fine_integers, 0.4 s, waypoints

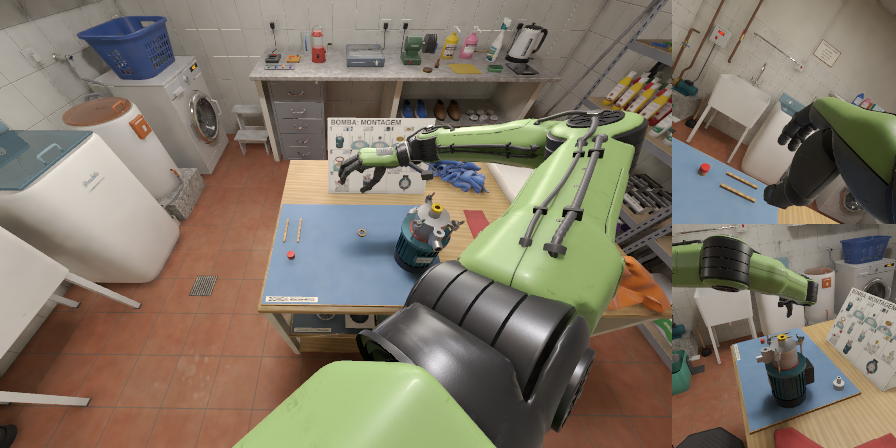R 465 -391 270, 30 41 -86, 57 65 50, 53, tips 15 13 124, 24 81 125, 6 81 125, -10 40 66. Base. Head -38 52. Camera 109 -47 713, 48 -38 -79, -62 -79 0
46507,-39106,26975,10122,27210,7560,5309,1511,1284,12443,2366,8059,12528,629,8127,12520,-1005,4029,6645,0,0,0,-6661,9059

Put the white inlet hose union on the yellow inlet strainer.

41251,-52608,25178,10431,28607,4781,5329,1512,1271,12442,2369,8005,12526,632,8072,12517,-1004,4029,6654,-1,-1,1,-6652,9058
